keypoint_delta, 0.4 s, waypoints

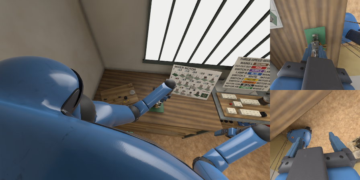R 592 720 76, 0 100 0, 87 0 -50, 94. L 234 763 380, 0 100 0, -43 0 -90, 25. Base. Head 30 58. Camera 922, 0 85 53, 100 0 0

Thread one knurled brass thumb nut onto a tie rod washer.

R500500500 L434470503509501492489501508 B500500500
